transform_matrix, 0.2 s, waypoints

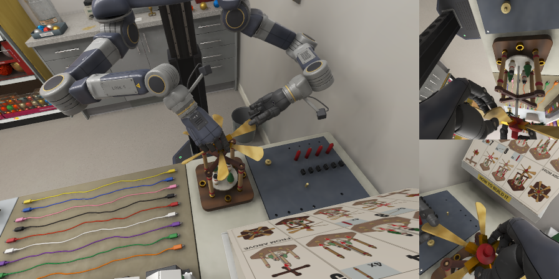R 502 44 246, -14 28 -95, 92 40 -2, 29, tips 17 17 124, 15 78 125, 7 44 75, -10 41 66, -21 39 60. L 453 156 244, 37 -93 -4, 52 17 83, 11, tips 15 -34 124, 24 -60 125, 6 -60 125, -10 -40 63, -22 -40 56. Base. Camera 883 -16 708, -65 5 -76, 19 98 -9
right matrix: -0.372 0.917 -0.143 0.502 0.875 0.398 0.276 0.044 0.310 -0.022 -0.950 0.246; gripper: 0.029; thumb: 0.017 0.017 0.124; index: 0.015 0.078 0.125; middle: 0.007 0.044 0.075; ring: -0.010 0.041 0.066; little: -0.021 0.039 0.060
left matrix: 0.769 0.524 0.365 0.453 0.324 0.173 -0.930 0.156 -0.551 0.834 -0.037 0.244; gripper: 0.011; thumb: 0.015 -0.034 0.124; index: 0.024 -0.060 0.125; middle: 0.006 -0.060 0.125; ring: -0.010 -0.040 0.063; little: -0.022 -0.040 0.056
base: 0.000 0.000 0.000

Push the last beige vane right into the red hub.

right matrix: -0.372 0.917 -0.142 0.503 0.875 0.398 0.276 0.043 0.310 -0.022 -0.951 0.246; gripper: 0.031; thumb: 0.014 0.015 0.124; index: 0.014 0.079 0.126; little: -0.021 0.039 0.059
left gripper: 0.012; thumb: 0.016 -0.034 0.124; middle: 0.006 -0.059 0.125; ring: -0.010 -0.041 0.065; little: -0.022 -0.040 0.058
